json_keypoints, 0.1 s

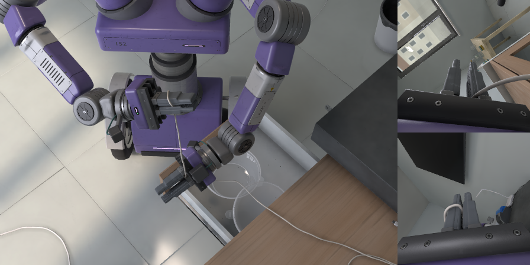R 542 116 523, 13 94 33, 46 24 -86, 6. L 612 46 224, 62 -76 -20, 46 55 -69, 16. Camera 1111 191 1410, -49 -5 -87, -6 100 -3
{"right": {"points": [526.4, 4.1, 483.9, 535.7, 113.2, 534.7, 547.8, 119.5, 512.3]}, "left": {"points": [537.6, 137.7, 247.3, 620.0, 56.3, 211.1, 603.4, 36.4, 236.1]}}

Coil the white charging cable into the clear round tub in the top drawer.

{"right": {"points": [525.5, 3.4, 478.0, 540.7, 113.5, 524.3, 541.0, 119.7, 505.3]}, "left": {"points": [537.8, 137.5, 246.9, 620.2, 56.0, 210.8, 603.6, 36.2, 235.7]}}
